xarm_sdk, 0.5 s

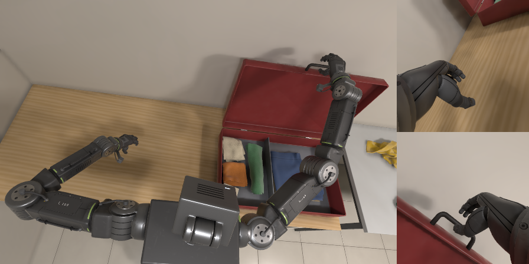R 727 -490 1371, 71 0 -71, 71 1 71, 27, tips 13 20 104, 18 59 105, 3 60 105, -11 60 102, -23 62 92. L 419 313 958, 0 0 -100, -82 57 0, 50, tips 12 -8 105, 18 -70 105, 3 -70 105, -11 -71 102, -23 -73 92. Base. Camera 38 62 1965, 45 -7 -89, 7 -99 12
right.set_servo_cartesian([727.4, -490.4, 1371.4, 135.0, 0.1, 90.3])
right.set_gripper_position(286)
right.move_thumb(12.6, 19.7, 104.1)
right.move_index(17.8, 59.5, 105.1)
right.move_middle(3.5, 59.5, 104.9)
right.move_ring(-10.6, 60.2, 101.8)
right.move_little(-23.1, 61.9, 91.6)
left.set_servo_cartesian([418.7, 312.9, 957.5, -180.0, -0.1, -124.8])
left.set_gripper_position(528)
left.move_thumb(12.2, -7.6, 104.9)
left.move_index(17.9, -70.2, 105.4)
left.move_middle(3.3, -70.3, 105.1)
left.move_ring(-10.7, -70.7, 102.3)
left.move_little(-23.3, -72.6, 91.7)
base.move(0.0, 0.0, 0.0)

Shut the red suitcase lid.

right.set_servo_cartesian([745.5, -490.5, 1353.6, 135.0, 0.2, 90.2])
right.set_gripper_position(294)
right.move_thumb(13.0, 19.3, 103.8)
right.move_index(17.8, 59.7, 105.2)
right.move_middle(3.5, 59.4, 104.9)
right.move_little(-23.2, 61.7, 91.6)
left.set_servo_cartesian([418.7, 312.8, 957.5, -180.1, 0.0, -124.8])
left.set_gripper_position(527)
left.move_thumb(12.2, -7.7, 104.9)
left.move_index(17.8, -70.4, 105.4)
left.move_middle(3.4, -70.5, 105.1)
left.move_ring(-10.7, -70.8, 102.3)
left.move_little(-23.2, -72.0, 91.7)
base.move(-0.1, 0.1, 0.0)
